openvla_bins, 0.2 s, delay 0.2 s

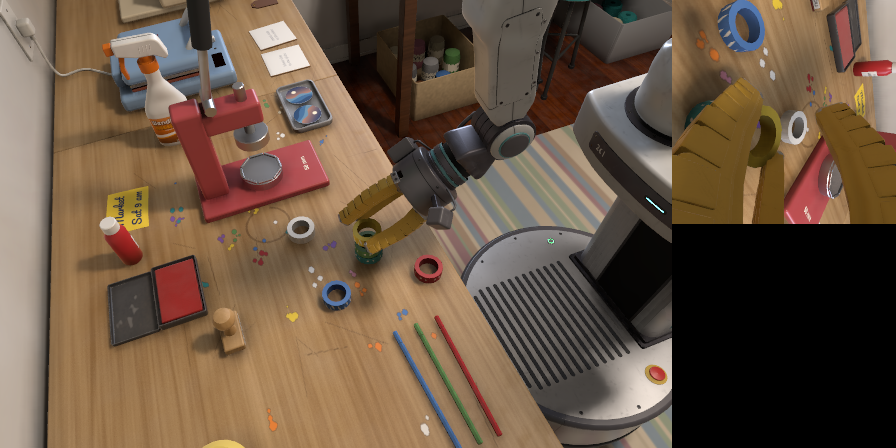R 34 5 716, -75 53 39, -62 -36 -70, 46. Camera 1409, -7 -60 -79

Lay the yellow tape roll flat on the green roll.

128 132 133 128 128 128 97
